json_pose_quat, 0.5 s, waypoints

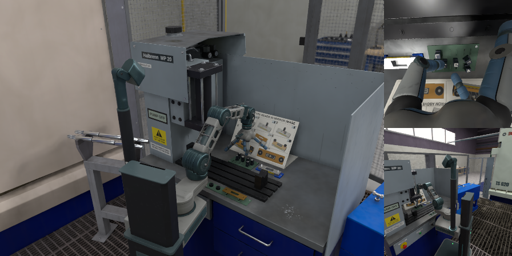R 680 -125 86, 0 0 -100, 87 49 0, 28, tips 0 -24 157, 124 0 138, 0 23 157, -124 0 138. Base. Camera -967 -645 1034, 80 43 -42, 46 -89 -4
{"arm": {"position": [0.680, -0.125, 0.086], "rotation": [0.002, -0.506, -0.863, -0.002], "gripper": 0.028, "thumb": [0.000, -0.024, 0.157], "index": [0.124, 0.000, 0.138], "middle": [0.000, 0.023, 0.157], "ring": [-0.124, 0.000, 0.138]}, "base": [0.000, 0.000, 0.000]}

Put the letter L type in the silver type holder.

{"arm": {"position": [0.659, -0.150, 0.081], "rotation": [0.002, -0.145, -0.989, -0.003], "gripper": 0.029, "thumb": [0.000, -0.023, 0.158], "middle": [0.000, 0.024, 0.157]}, "base": [0.000, 0.000, 0.001]}
